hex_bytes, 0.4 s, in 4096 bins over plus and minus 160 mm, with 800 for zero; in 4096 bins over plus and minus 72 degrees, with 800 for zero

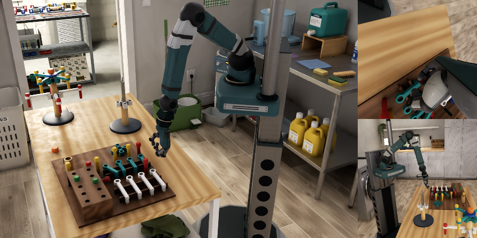R -110 883 1425, -61 73 30, 43 63 -65, 14, tips 17 26 106, 17 67 107, 6 44 75. Base. Camera 978, 0 46 89, 100 0 0

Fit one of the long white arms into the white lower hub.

6B9A9370C7806534C5DAA800800800800800800800800800800800800
